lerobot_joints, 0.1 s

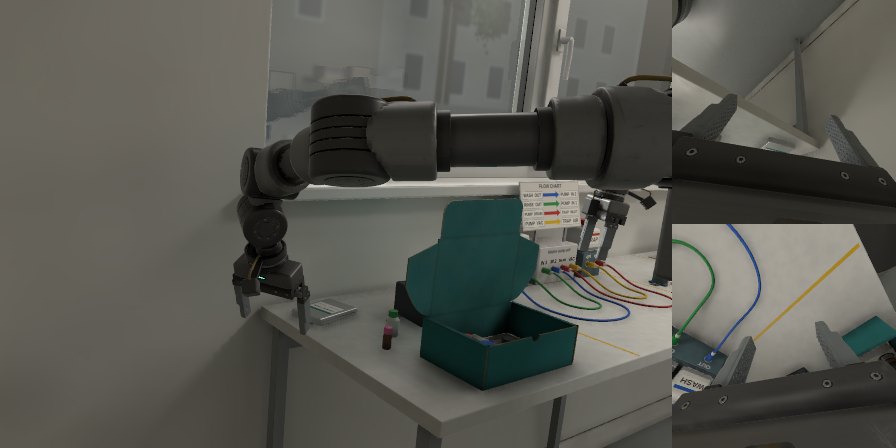R joints 110 41 -118 111 -62 7 99, 511 -269 982, 7 13 -99, -87 49 0, 75. L joints 84 53 -102 63 -55 17 48, 622 475 880, 25 -29 -93, 83 55 5, 110. Torso joints 762. Base. Camera -280 953 1248, 82 -54 -18, -54 -84 7
{"right_j1.pos": 109.7, "right_j2.pos": 41.4, "right_j3.pos": -118.3, "right_j4.pos": 111.4, "right_j5.pos": -62.3, "right_j6.pos": 7.1, "right_j7.pos": 98.6, "right_grip.pos": 68, "left_j1.pos": 83.8, "left_j2.pos": 52.7, "left_j3.pos": -102.2, "left_j4.pos": 63.2, "left_j5.pos": -54.7, "left_j6.pos": 17.4, "left_j7.pos": 48.2, "left_grip.pos": 100, "t1.pos": 761.6, "forward.pos": 0.0, "left.pos": 0.0, "turn_left.pos": 0.0}

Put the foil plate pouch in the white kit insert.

{"right_j1.pos": 108.8, "right_j2.pos": 37.7, "right_j3.pos": -117.2, "right_j4.pos": 109.4, "right_j5.pos": -62.1, "right_j6.pos": 7.9, "right_j7.pos": 97.6, "right_grip.pos": 68, "left_j1.pos": 83.8, "left_j2.pos": 52.6, "left_j3.pos": -102.2, "left_j4.pos": 63.2, "left_j5.pos": -54.7, "left_j6.pos": 17.4, "left_j7.pos": 48.3, "left_grip.pos": 100, "t1.pos": 761.5, "forward.pos": 3.4, "left.pos": -0.1, "turn_left.pos": -2.2}
